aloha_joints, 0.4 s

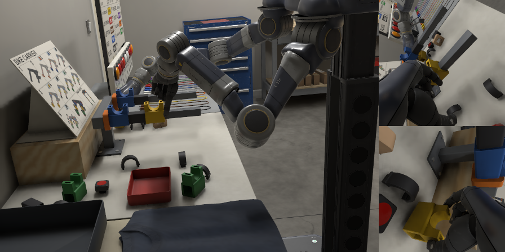R joints 44 68 -73 38 109 -49 -118, 711 -358 72, 62 -16 -77, 24 97 0, 39, tips 16 11 124, 15 85 125, 6 44 71, -10 40 63, -21 39 57. L joints 31 56 -47 94 71 -93 -52, 502 86 203, 26 0 -97, 0 100 0, 39, tips 15 -10 124, 15 -83 125, 6 -44 74, -10 -40 66, -21 -39 59. Torso joints 575. Base. Camera 462 1253 560, -2 -94 -34, -100 5 -8
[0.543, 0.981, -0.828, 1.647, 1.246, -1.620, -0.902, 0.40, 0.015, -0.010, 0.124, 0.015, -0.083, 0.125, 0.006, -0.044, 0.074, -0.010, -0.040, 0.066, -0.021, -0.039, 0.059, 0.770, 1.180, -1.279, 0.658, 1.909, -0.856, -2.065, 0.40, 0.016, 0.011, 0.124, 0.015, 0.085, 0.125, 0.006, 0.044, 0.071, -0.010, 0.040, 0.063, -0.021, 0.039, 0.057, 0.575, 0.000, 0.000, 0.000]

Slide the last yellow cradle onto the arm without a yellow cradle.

[0.541, 0.982, -0.827, 1.647, 1.246, -1.620, -0.901, 0.40, 0.015, -0.010, 0.124, 0.015, -0.084, 0.125, 0.006, -0.044, 0.074, -0.010, -0.040, 0.066, -0.021, -0.039, 0.059, 0.979, 1.232, -1.278, 0.847, 1.948, -1.072, -2.116, 0.24, 0.016, 0.027, 0.122, 0.016, 0.070, 0.124, 0.006, 0.044, 0.066, -0.010, 0.040, 0.059, -0.020, 0.040, 0.054, 0.575, 0.000, 0.000, 0.000]
